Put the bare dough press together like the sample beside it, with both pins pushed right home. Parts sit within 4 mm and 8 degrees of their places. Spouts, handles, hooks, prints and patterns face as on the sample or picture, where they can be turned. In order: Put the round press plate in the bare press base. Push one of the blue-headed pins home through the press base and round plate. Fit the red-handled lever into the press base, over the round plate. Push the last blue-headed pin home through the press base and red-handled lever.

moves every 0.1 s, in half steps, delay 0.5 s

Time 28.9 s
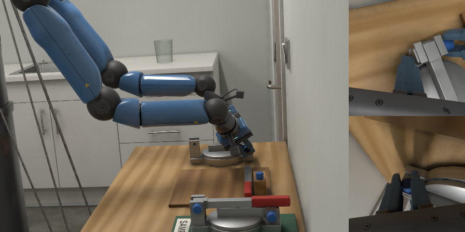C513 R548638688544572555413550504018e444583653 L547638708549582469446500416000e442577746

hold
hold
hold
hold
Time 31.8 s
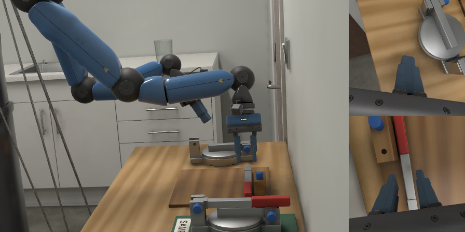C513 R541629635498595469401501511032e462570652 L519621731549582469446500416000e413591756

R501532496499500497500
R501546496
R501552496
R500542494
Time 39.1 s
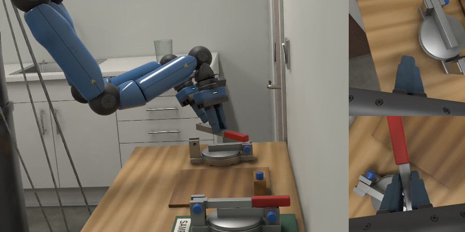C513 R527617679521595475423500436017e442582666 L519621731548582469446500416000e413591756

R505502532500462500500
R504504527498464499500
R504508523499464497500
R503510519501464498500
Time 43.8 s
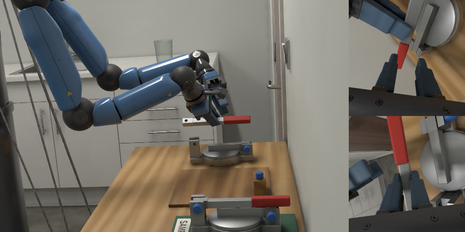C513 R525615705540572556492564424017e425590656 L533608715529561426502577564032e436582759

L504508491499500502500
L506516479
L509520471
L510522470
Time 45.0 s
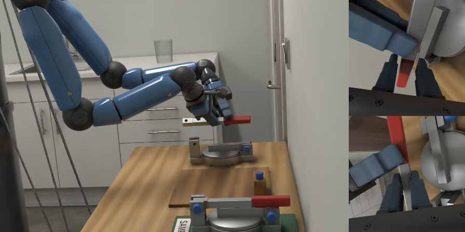C513 R525615705540572556492564424017e425590656 L536615704526560425507577564032e440579755

hold
hold
hold
hold
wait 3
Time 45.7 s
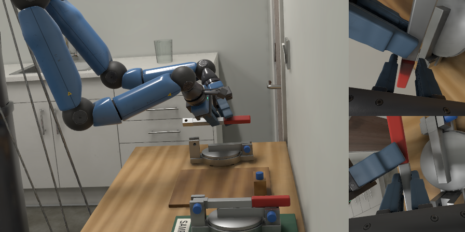C513 R525615705540572556492564424017e425590656 L536615704526560425507577564027e440579755

R498500499500500500515
hold
hold
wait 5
R495488491
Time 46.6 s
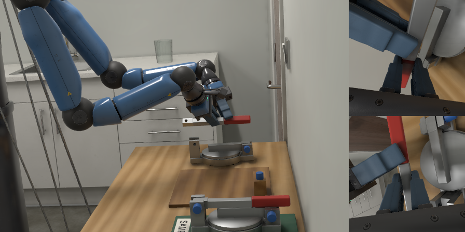C513 R525615705541572556492564424021e424590656 L536615704526560425507577564020e440579755

R487476480
R483470457498500499500 L501500498504500500500
R483470433496502500500 L501500496511498500500
R492486413493504502500 L505502493522498500500
R499504399491506501500 L506502491530498499500
R503512394489508500500 L508500490533496498500
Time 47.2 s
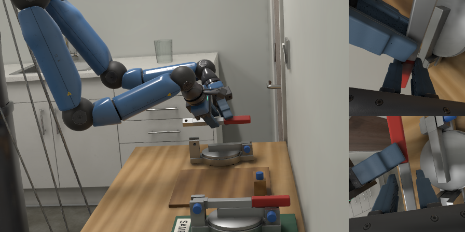C513 R524614705540572556492564424032e424590656 L536615704526560425507577564020e440579755

R503514394485508500500 L509500488535496499500
R497518393480508501500 L509498488536498497500
R489520399477510499500 L508496490536498497500
R475520428472510500500 L506498490535498499500
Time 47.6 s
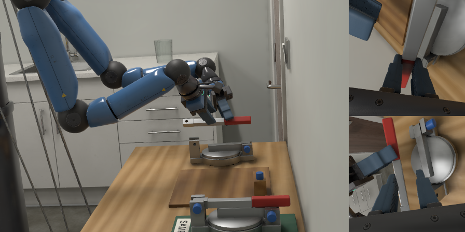C513 R521609691541574554490562422032e421591653 L536616703527567431506571571020e441579753

R464520466466508499500 L508496490536498497500
R457518515465504497500 L507500492536498497500
R455514553464500494500 L507502492536498497500
R460512573464496492500 L507508494536498497500
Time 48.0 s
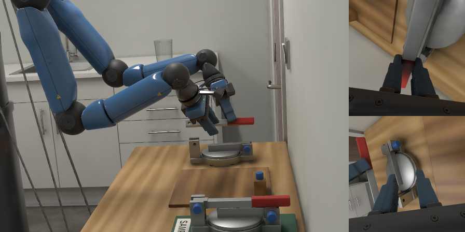C513 R522612667544579543486553417032e420591649 L538616701530582451506549587020e443577747

R469510574468492489500 L504514495531500497500
R484510552472488489500 L503524497520500497500
R496508526475486488500 L501528498509500499500
R505506504482488491500 L500518500
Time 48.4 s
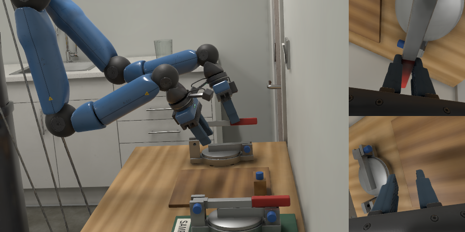C513 R515617659547586521481533407032e412593651 L540616699532592476505524597020e447573739

R507504492490492494500
R506502491494496498500
L498498499
hold
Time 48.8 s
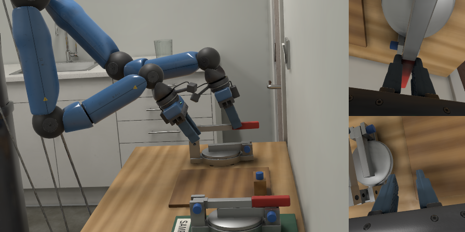C513 R508619673553585502488509401032e403593652 L542620698534594497505502600020e449569733

hold
L500500500
L500502500502500501500
hold
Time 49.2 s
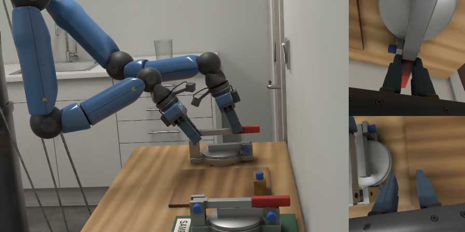C513 R509621673557582497495500400032e402593651 L542623698534594498505501600020e449568732

L499502502
L499510502
L499518502
L500522500
L498522499
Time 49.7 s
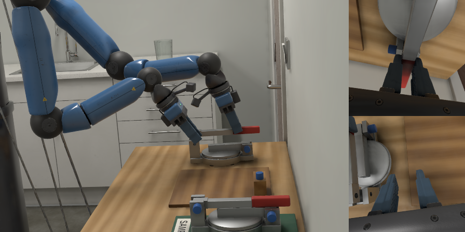C513 R509621673557582497495500400032e402593651 L542623698534594498505500600020e449568732

L496520499
L494516500
L496508500
hold
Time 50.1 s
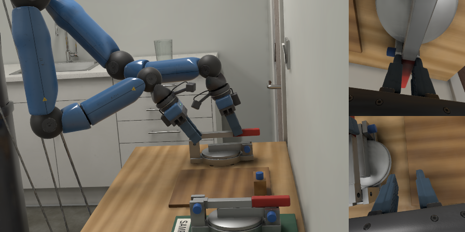C513 R509621673557582497495500400032e402593651 L542625698534594498505500600020e449568732

hold
L500500500500500500512
hold
hold
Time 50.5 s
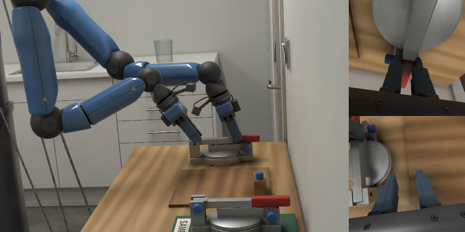C513 R509621673557582497495500400032e402593651 L541630698534594498505500600020e449568732

hold
hold
hold
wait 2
R508500486499504497500 L497484501
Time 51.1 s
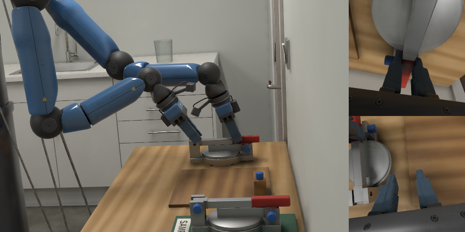C513 R509620673557582497495500400032e402593651 L541631698534594498505500600020e449568732

R517500468498510495500 L495466502
R531502443497518490500 L490452503497494501500
R544502423495524485500 L482448508492486503500
R549502410493526484500 L464464520488476504500
R550500406493528484500 L448488533485470505500
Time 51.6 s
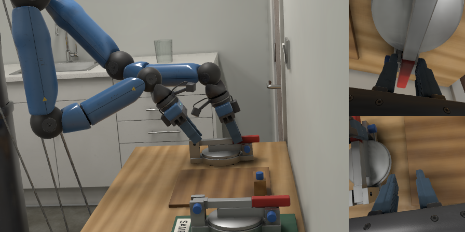C513 R509620673557582497495500400032e402593651 L541631698534594498505500600032e449568732

R550500406493530484500 L435502543484468507500
R550500406493530484500 L427508548484468507500
R551498404494530483500 L422510549484468507500
R548500405494528483500 L421508548484468507500
